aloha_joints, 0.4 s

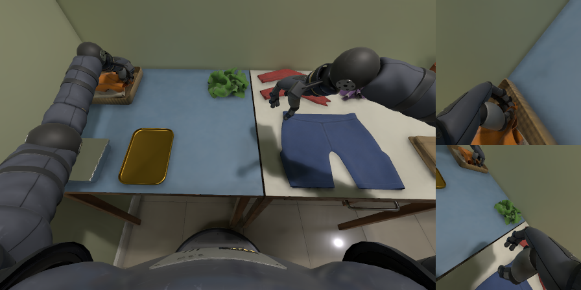R joints 79 62 -77 123 64 -66 40, 499 -191 123, 0 0 -100, 91 42 0, 40, tips 15 19 124, 23 74 125, 6 74 125, -10 40 66, -21 39 59. L joints 60 26 -27 44 36 -55 -15, 767 388 20, 10 18 -98, -98 17 -7, 0, tips 17 -44 121, 24 -58 124, 6 -55 123, -10 -41 57, -21 -41 52. Torso joints 618. Base. Head 0 57. Camera 120 0 515, 54 0 -84, 0 -100 0
[1.040, 0.460, -0.479, 0.764, 0.631, -0.962, -0.266, 0.00, 0.017, -0.044, 0.121, 0.024, -0.058, 0.124, 0.006, -0.055, 0.123, -0.010, -0.041, 0.057, -0.021, -0.041, 0.052, 1.376, 1.077, -1.343, 2.148, 1.122, -1.153, 0.695, 0.42, 0.015, 0.019, 0.124, 0.023, 0.074, 0.125, 0.006, 0.074, 0.125, -0.010, 0.040, 0.066, -0.021, 0.039, 0.059, 0.618, 0.000, 0.000, 0.000, -0.001, 1.000]

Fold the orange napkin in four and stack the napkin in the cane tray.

[1.074, 0.472, -0.475, 0.783, 0.624, -1.013, -0.251, 0.00, 0.016, -0.044, 0.122, 0.023, -0.055, 0.124, 0.006, -0.054, 0.123, -0.011, -0.042, 0.057, -0.021, -0.041, 0.052, 1.376, 1.077, -1.343, 2.148, 1.123, -1.153, 0.694, 0.42, 0.015, 0.019, 0.124, 0.023, 0.075, 0.125, 0.006, 0.074, 0.125, -0.010, 0.040, 0.066, -0.021, 0.039, 0.060, 0.618, 0.000, 0.000, 0.000, -0.001, 0.999]
